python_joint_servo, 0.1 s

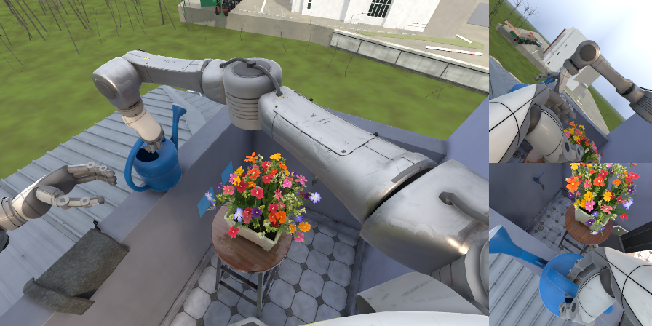R joints 90 8 -77 38 -96 81 4, 737 134 1129, 54 40 -74, -49 -57 -66, 32, tips 15 28 134, 25 75 136, 6 77 135, -11 75 131. L joints 4 46 -6 107 -60 53 -166, 484 197 1210, -26 -95 -16, -96 27 0, 45, tips 14 -20 134, 25 -81 136, 6 -81 135, -11 -81 131. Torso joints 900. Head -17 48. Camera 132 -19 1597, 64 -19 -75, -29 -96 0
right.servo_j([1.568, 0.132, -1.340, 0.664, -1.674, 1.412, 0.074])
right.gripper.move(0.032)
right.move_thumb(0.015, 0.028, 0.134)
right.move_index(0.025, 0.075, 0.136)
right.move_middle(0.006, 0.077, 0.135)
right.move_ring(-0.011, 0.075, 0.131)
left.servo_j([0.073, 0.811, -0.107, 1.866, -1.047, 0.928, -2.902])
left.gripper.move(0.045)
left.move_thumb(0.014, -0.020, 0.134)
left.move_index(0.025, -0.081, 0.136)
left.move_middle(0.006, -0.081, 0.135)
left.move_ring(-0.011, -0.081, 0.131)
torso.move(0.900)
head.move(-0.291, 0.838)

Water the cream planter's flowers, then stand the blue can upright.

right.servo_j([1.564, 0.110, -1.342, 0.622, -1.678, 1.398, 0.055])
right.gripper.move(0.025)
right.move_thumb(0.015, 0.030, 0.134)
right.move_index(0.025, 0.069, 0.136)
right.move_middle(0.006, 0.073, 0.136)
right.move_ring(-0.011, 0.070, 0.131)
left.servo_j([0.073, 0.811, -0.108, 1.867, -1.047, 0.927, -2.901])
left.move_thumb(0.013, -0.020, 0.134)
left.move_middle(0.007, -0.081, 0.136)
